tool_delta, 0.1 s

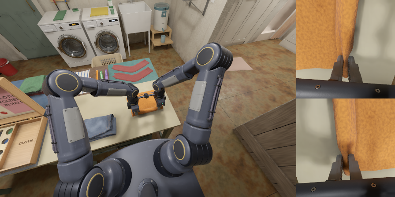R 78 700 398, 4 99 -14, -28 14 95, 12. L -87 696 350, 4 99 -13, 27 -14 -95, 10. Base. Head -16 56. Camera 1556, 0 83 56, 100 0 0

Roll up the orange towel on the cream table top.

R499507498516500500497 L500493497484500500498 B500500500
